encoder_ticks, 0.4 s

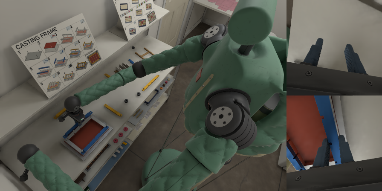R joints 43 14 -60 82 43 -95 -11, 772 44 912, -1 0 -100, 91 -42 0, 20. L joints 41 39 -47 81 53 -90 -79, 844 360 935, 0 0 -100, 96 -28 0, 46. Torso joints 942. Base. Camera 389 625 2027, 1 -63 -78, -98 -15 12
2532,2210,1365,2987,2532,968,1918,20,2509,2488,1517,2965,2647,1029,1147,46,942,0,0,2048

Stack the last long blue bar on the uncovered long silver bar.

2524,2208,1360,2971,2522,989,1912,0,2509,2488,1517,2965,2647,1029,1147,46,942,0,0,2048
